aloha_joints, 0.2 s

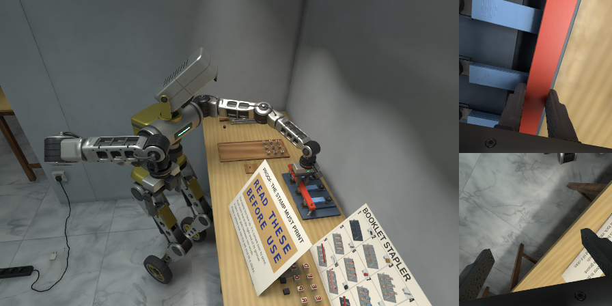R joints 3 124 20 111 130 -96 29, 318 -341 328, 0 0 -100, 0 100 0, 110. L joints 93 23 -108 45 105 -80 153, 604 239 79, 0 -1 -100, -74 -67 1, 26. Torso joints 367. Base. Camera 792 -755 1009, -40 67 -63, 85 53 4
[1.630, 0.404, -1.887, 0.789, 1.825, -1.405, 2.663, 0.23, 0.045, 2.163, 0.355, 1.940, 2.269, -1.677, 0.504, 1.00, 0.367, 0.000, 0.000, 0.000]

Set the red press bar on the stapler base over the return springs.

[1.629, 0.406, -1.887, 0.796, 1.823, -1.403, 2.665, 0.18, 0.046, 2.162, 0.354, 1.941, 2.269, -1.677, 0.504, 1.00, 0.368, 0.000, 0.000, 0.000]
